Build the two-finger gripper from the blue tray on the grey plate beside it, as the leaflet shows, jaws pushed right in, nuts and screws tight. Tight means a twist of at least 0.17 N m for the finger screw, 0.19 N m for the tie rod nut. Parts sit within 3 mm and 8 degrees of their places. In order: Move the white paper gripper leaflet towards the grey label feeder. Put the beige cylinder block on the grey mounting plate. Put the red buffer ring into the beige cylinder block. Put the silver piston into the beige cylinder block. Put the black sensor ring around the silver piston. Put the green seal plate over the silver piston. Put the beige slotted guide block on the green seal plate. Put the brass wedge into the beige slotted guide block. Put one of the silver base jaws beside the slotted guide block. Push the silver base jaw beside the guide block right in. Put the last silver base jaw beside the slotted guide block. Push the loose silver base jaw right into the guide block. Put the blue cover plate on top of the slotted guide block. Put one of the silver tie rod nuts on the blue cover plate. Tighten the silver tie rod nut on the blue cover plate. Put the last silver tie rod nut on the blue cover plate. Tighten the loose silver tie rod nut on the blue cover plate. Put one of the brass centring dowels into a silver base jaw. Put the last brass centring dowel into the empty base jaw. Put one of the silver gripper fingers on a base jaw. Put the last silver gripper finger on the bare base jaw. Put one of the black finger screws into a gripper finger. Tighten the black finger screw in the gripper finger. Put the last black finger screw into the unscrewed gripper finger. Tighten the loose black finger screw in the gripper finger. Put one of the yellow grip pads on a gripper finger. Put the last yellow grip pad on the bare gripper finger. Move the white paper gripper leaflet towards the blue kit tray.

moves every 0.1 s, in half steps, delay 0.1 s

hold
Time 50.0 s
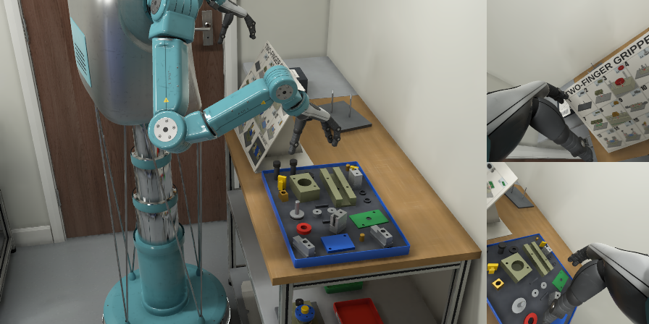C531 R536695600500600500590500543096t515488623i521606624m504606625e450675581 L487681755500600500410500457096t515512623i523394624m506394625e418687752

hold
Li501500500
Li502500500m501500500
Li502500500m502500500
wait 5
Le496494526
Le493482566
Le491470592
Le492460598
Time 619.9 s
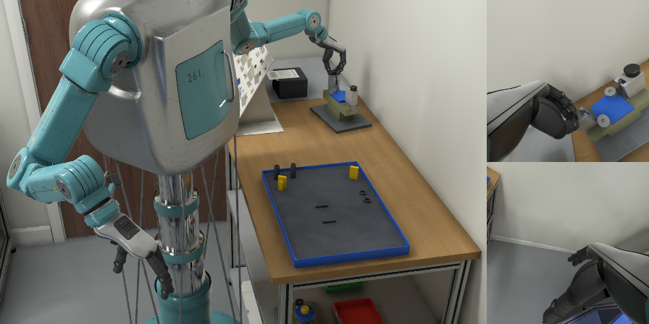C531 R445695476500600500586500449096t515488623i521606624m504606625e382675536 L571717769499600500403499476014t516467624i524439625m506437624e492662723

L502500502498580500500t501477491i498514495m500511496
L500500500498554498500t497480493i498514496m500508497
L499498496500524500500t493482494i498513496m500504498
Lt491485495i499512496m500502499
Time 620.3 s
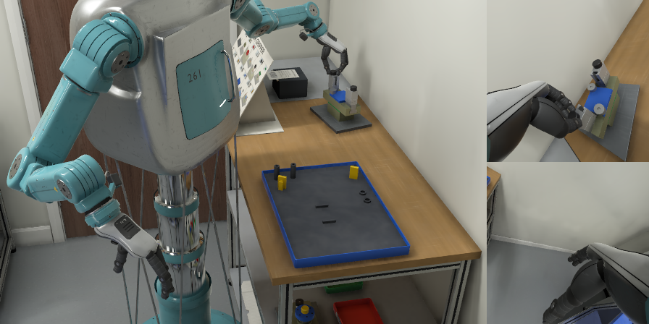C531 R445695476500600500586500449096t515488623i521606624m504606625e382675536 L571717770501600500402501519015t522468624i523436626m507440624e502655726

Lt490487496i500511496m500501499
L498500498t490488496
Lt491487495i500512496
Lt493484494i499515495m500504498
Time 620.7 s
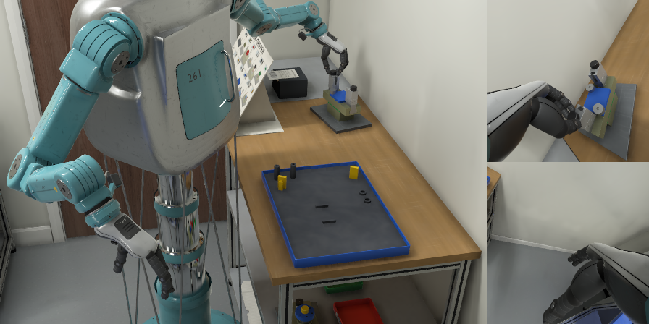C531 R445695476500600500586500449096t515488623i521606624m504606625e382675536 L571717770500600500402500521016t519468624i523435626m507439624e503654726

L498500498500498500500t496490497i499509498m500502499
L498500498500484502500t500498500i500502500m500501500
L499500496500464502500t501501500i500499500m500499500
L499500496500434500500t501501500i500498500m500498500e447562469
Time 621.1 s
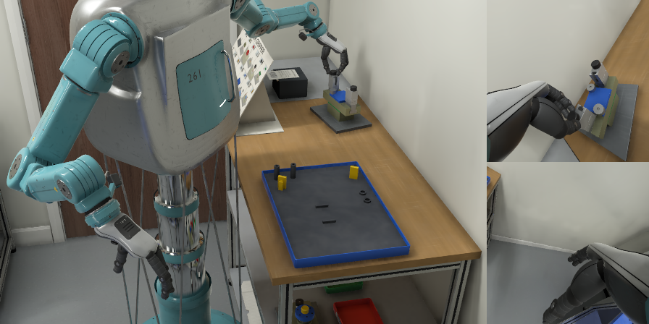C531 R445695476500600500586500449096t515488623i521606624m504606625e382675536 L571717770500600500401500516017t518469624i523435626m507439624e501656726

L498500498500412500500t501502500i500496500m500498500e454572452
L500498498500398500500t501502500i500496500m500498500
L502498498502396500500t500503500i500497500m500498500
L502500500502392498500t500502500
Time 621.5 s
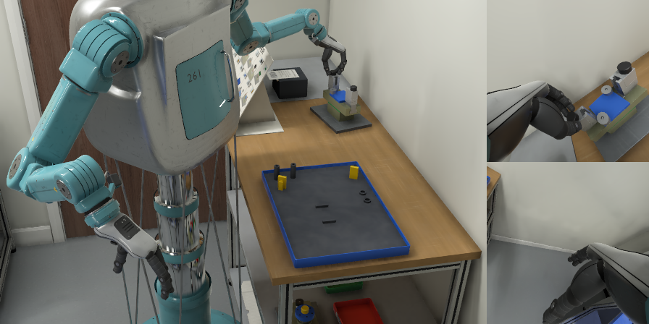C531 R445695476500600500586500449096t515488623i521606624m504606625e382675536 L571717769499600499409499459023t519471624i523432626m507436625e492668718

L502500500502386500500
L502498500502410500500t498501500i500501499m500499500
L502496500502454500500t497501500
L500500500i500502499m500499500
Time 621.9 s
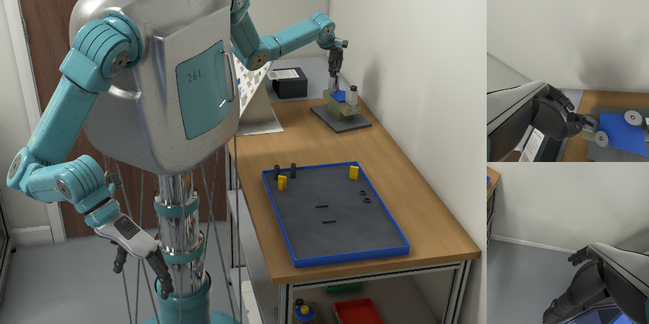C531 R445695476500600500586500449096t515488623i521606624m504606625e382675536 L571717769500600499463500407026t518473624i523431626m507434625e501675707

Lt498500500
hold
hold
Le487492516
